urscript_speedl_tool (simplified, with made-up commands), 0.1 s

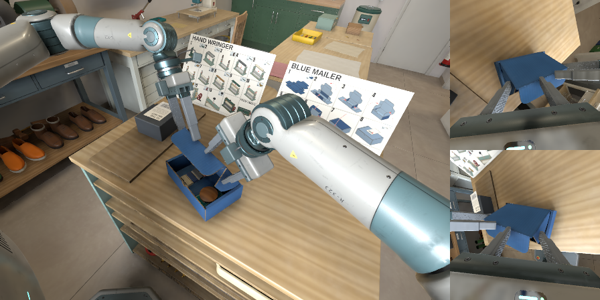R 9 408 374, -33 85 41, 53 53 -66, 78. L -79 406 486, 29 87 -39, 52 -49 -71, 78. Base. Camera 576, 4 69 72, 100 -6 0

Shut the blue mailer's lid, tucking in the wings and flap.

right: speedl(in_tool([-0.052, 0.020, 0.035, -0.03, -0.14, -0.28]), a=5)
right: rq_move(100)
left: speedl(in_tool([-0.062, -0.035, 0.034, -0.18, -0.05, 0.08]), a=5)
left: rq_move(100)
set_base([0.000, 0.000, 0.00])
